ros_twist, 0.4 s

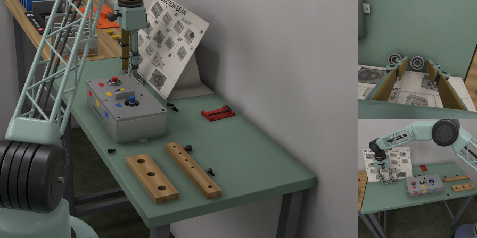R 874 -540 36, 0 0 -100, 100 1 0, 63. Base. Camera -1006 161 869, 80 -39 -46, -41 -91 5

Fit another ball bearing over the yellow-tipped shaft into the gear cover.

twist: {linear: {x: 0.000, y: 0.000, z: -0.002}, angular: {x: 0.00, y: 0.00, z: 0.00}}
gripper: {position: 0.023}
cmd_vel: {linear: {x: 0.000, y: 0.000}, angular: {z: 0.000}}
